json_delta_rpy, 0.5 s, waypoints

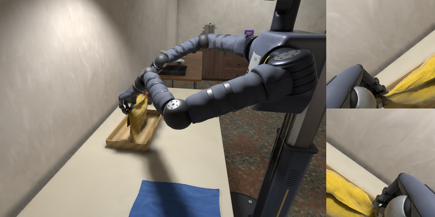R 653 -224 991, 6 0 -100, 100 0 6, 0, tips 15 39 123, 22 49 125, 2 46 125, -13 47 122, -27 49 109. L 652 8 983, 6 0 -100, -100 0 -6, 0, tips 14 -40 124, 23 -51 126, 4 -50 125, -13 -47 122, -28 -49 109. Base. Camera 302 801 1409, 19 -88 -44, -98 -21 -1

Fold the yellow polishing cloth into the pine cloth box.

{"right": {"position": {"x": 30.4, "y": 1.5, "z": -15.0}, "rotation": {"roll": 0.2, "pitch": -0.4, "yaw": 0.7}, "thumb": {"thumb_x": 3.2, "thumb_y": 24.4, "thumb_z": -11.0}, "index": {"index_x": -2.9, "index_y": -16.8, "index_z": -7.8}, "middle": {"middle_x": 2.3, "middle_y": -5.7, "middle_z": -4.4}, "ring": {"ring_x": 0.0, "ring_y": 0.8, "ring_z": 0.0}, "little": {"little_x": -0.6, "little_y": 1.1, "little_z": -0.1}}, "left": {"position": {"x": 25.5, "y": 0.4, "z": -15.0}, "rotation": {"roll": 0.0, "pitch": -0.1, "yaw": 0.0}, "grip": 0.01, "thumb": {"thumb_x": 4.7, "thumb_y": -29.2, "thumb_z": -14.0}, "index": {"index_x": -3.8, "index_y": 17.2, "index_z": -8.1}, "middle": {"middle_x": 0.9, "middle_y": 7.8, "middle_z": -4.6}, "ring": {"ring_x": 0.0, "ring_y": -0.8, "ring_z": 0.0}, "little": {"little_x": 0.1, "little_y": 0.0, "little_z": 0.0}}, "base": {"forward": 0.0, "left": 0.0, "turn_left": -0.1}}
